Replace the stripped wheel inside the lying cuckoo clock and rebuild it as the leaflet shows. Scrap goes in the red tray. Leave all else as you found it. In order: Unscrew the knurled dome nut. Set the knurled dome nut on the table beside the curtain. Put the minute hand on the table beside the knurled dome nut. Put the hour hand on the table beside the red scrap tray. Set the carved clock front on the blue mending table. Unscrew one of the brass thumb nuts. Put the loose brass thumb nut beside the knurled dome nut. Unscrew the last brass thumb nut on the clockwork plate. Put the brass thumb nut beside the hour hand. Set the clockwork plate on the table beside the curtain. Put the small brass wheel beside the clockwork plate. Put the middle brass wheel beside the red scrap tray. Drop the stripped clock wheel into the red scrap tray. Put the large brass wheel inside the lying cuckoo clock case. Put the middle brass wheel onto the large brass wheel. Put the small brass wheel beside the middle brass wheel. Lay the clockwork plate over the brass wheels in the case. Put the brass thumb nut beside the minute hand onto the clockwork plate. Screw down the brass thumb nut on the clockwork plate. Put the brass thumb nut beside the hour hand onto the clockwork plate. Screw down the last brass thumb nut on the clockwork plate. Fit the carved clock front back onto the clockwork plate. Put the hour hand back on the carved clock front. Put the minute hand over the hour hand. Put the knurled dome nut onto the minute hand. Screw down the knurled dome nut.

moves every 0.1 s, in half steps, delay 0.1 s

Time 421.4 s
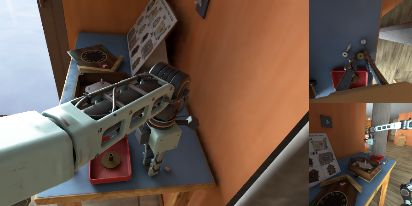C542 R513630332500600500543500410023e455545268

R500460500
R498430499500494500500
R499410502500490500500e494456500
R499404504499486502500e495458505
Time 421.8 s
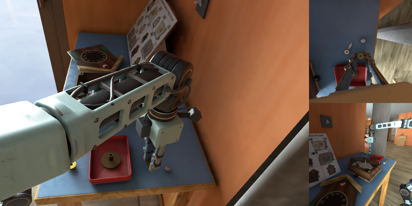C542 R513619332501600500545500411023e453538267

R496406509499482502500e496458509
R486422529500480500500
R474446553500482500500
R466470576499482502500
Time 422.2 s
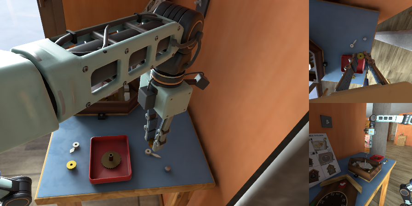C542 R511600337501600500557500418023e453530271

R458488588499482502500e519496546
R457500592500482500500e520504549
R455502592500482500500e519500553
R455500594500482500500e518500557
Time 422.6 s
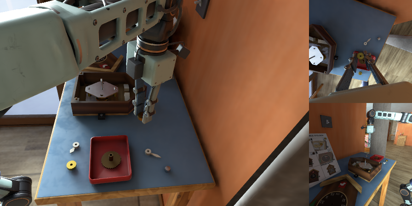C542 R502598356500600500567500426023e457529282

R457500592502484501500e517500560
R457500592502484501500e514500564
R455500592502482501500e513502568
R455500592500482500500e510502571
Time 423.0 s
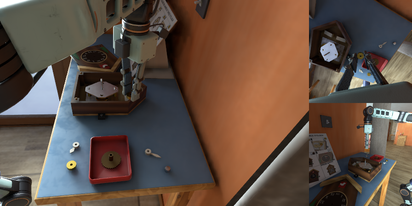C542 R492598376500600500576500436023e461529296

R457500594500482500500e507502576
R457502594502482501500e503504573
R458506588502484499500e501508573
R468518568502484499500
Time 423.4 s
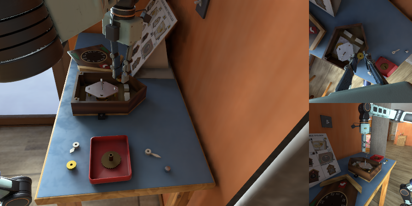C542 R482598397500600499585500447023e462530313

R478534546502486501500
R490554522502492501500
R498568506
R501558498e507530498
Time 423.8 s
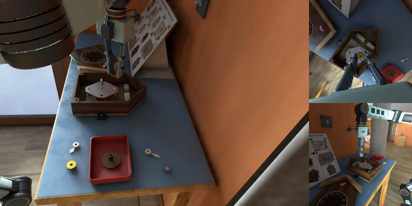C542 R478607406500600500589500454023e463535319

R501538498e505526495
R500520500
hold
hold
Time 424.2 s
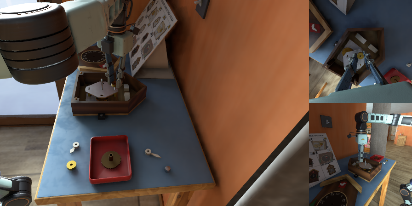C542 R478615405500600500589500453023e463538318

hold
hold
R500508500
R502514501
R502518501
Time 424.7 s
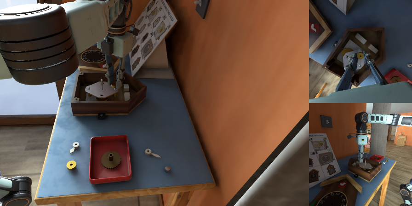C542 R478616405500600500589500454023e463539319

R500514500
hold
hold
R500504500500524500500
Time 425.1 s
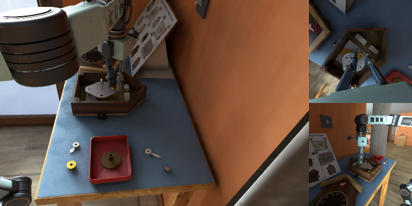C542 R478618405500600500589500454023e464539319

R500504500500550500500e500500500
R500504500500578500500
R500504500500600500500e499492504
R500504500500608500500
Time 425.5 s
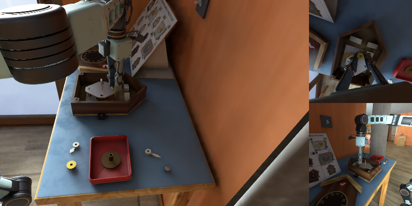C542 R479618405500600500552500414023e463538319

R500502500500612500500e498490506
R500502500498612499500
R499502502500612500500e497488503
R499502502500610500500
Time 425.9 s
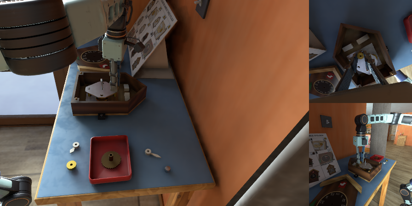C542 R479618405500600500470500404023e463535319

R499502502500610500500e497488503
R499502502500610500500
R499502502500610500500e497486505
R499502502501610498500
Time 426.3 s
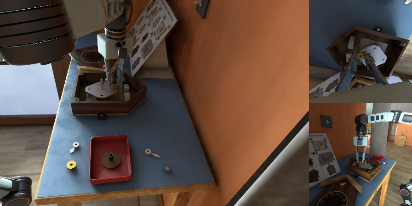C542 R478618405500600500409500458023e462532320

R499502504500610500500e495482505
R499502502500610500500e496486507
R501502502500608500500
R500502500500608500500e494482507
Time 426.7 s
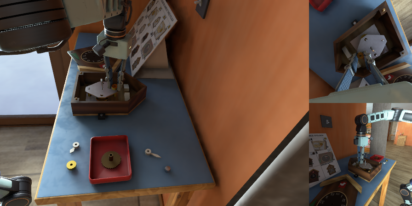C542 R478618405500600500404500529023e461529321

R500502500500610500500
R499502502500610500500e492480508
R499500502500612500500e492482508
R499500502500612500500
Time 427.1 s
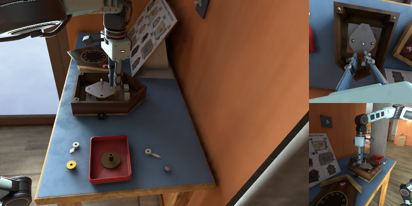C542 R478618405500600500467500594022e459523323

R499500502499610498500e491480512
R499500502501608498500
R499500502500608500500
R499500502500610500500e486474515
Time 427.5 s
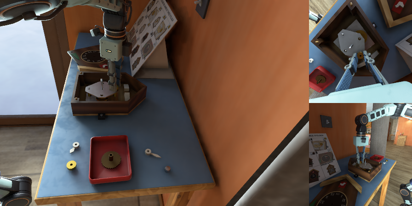C542 R478618405500600500547500588022e456518325

R499500502501608498500
R499500502500588500500e489482511
R499500502500560500514
R499500502500510500512
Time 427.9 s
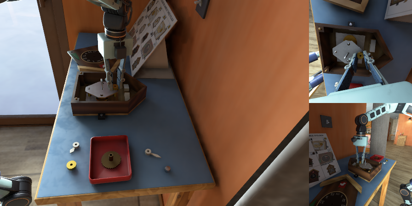C542 R478618405500600500591500541025e454514328

R500500500500462500500e508510494
R501500498500424500500
R501500498500400500500e514524485
R500500500500392500500
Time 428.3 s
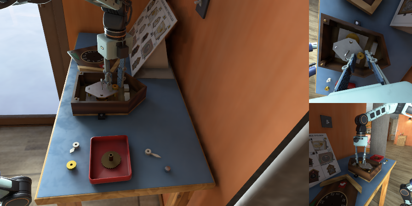C542 R478618406500600500560500580034e456517326

R500502500500390500500e514528487
R502500501500390500500
R500500500500390500500e511524490
R500500500500390500500
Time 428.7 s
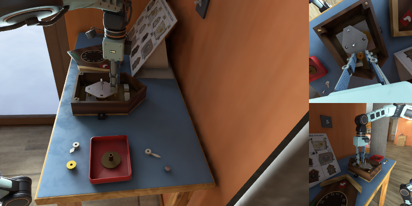C542 R478618406500600500482500598034e459522323

R500502500500390500500e510526492
R500500500500390500500
R500500500499390502500e508522494
R500500500500390500500
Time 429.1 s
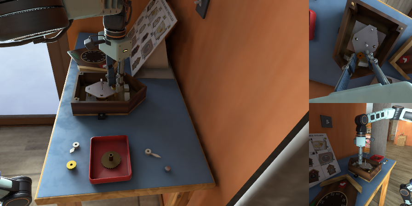C542 R478618406500600500415500552034e460527321

R500502500500390500500e507522496
R500500500500390500500
R500502500500392500500e506520493
R500500500500390500500
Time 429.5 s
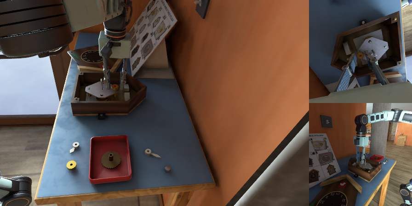C542 R478618406500600501404500472034e462531320

R500500500498390499500e504520499
R499500502500392500500
R500502500500392500500e505520497
R500500500500390500500
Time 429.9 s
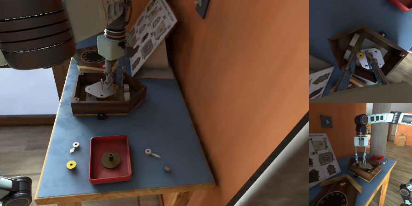C542 R478618406500600500456500410034e463535319

R500500500500388500500e503514497
R500500500500390500500
R500500500500396500500e502514499
R500500500500414500500
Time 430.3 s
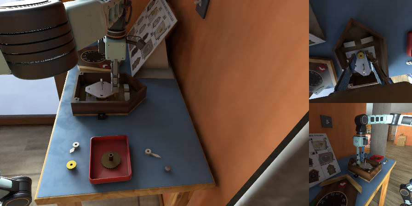C542 R478618406500600500536500407034e463538319

R500500500500440500466
R500500500500490500500
R500500500500536500500e500500500
R500500500500576500500
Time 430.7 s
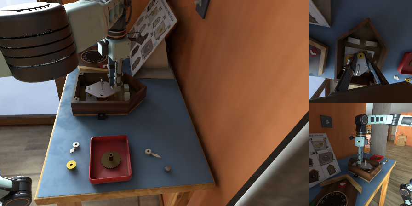C542 R479618405500600500547500412023e463538319

R499500502500600500500e498488501
R499500502500610500500e498490501
R498500501500610500500
R498500501500610500500e497486503
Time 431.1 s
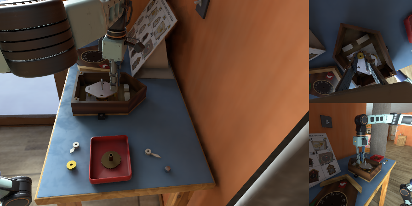C542 R479618405500600500470500405022e463535319

R499500502500608500500
R499500502501610498500e497486503
R499500504501612498500
R499500504500612500500e495482505
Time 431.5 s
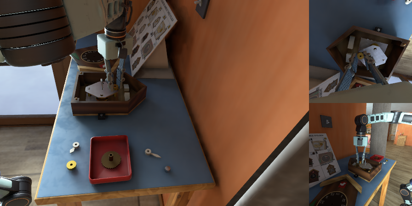C542 R478618405500600500409500458022e462532320

R499500504500610500500e495484505
R499500504501610498500e495484505
R499500504501610498500
R501500504501608498500e494482507
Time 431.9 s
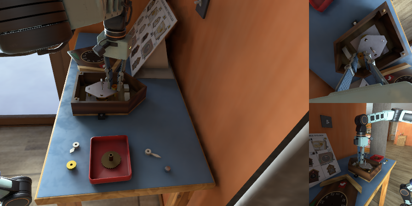C542 R478618405500600500408500539022e461528321

R501500504501610498500
R501500502501610498500e492478506
R501500502501610498500
R501500502501610498500e491478510
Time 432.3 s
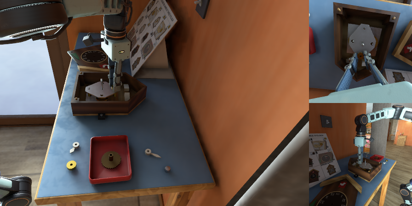C542 R478618405499600500466500594022e459523323

R501500502501610498500
R501500502501610498500e489476511
R501500502499612498500
R502500501499610498500e488478513
